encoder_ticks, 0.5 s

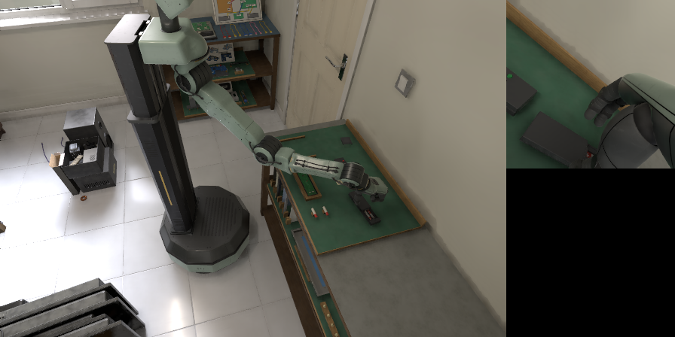R joints 30 51 56 29 -77 -48, 795 -280 81, 8 -1 -100, 94 32 7, 64, tips 19 15 149, 31 98 150, 9 98 150, -13 48 80. Torso joints 536. Camera 334 -1015 1087, -1 66 -75, 100 3 0
2387,2624,2682,2379,1171,1501,64,19,15,149,31,98,150,9,98,150,-13,48,80,536

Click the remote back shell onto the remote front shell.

2383,2677,2580,2370,1158,1468,63,19,14,148,31,98,150,9,97,150,-13,48,79,536
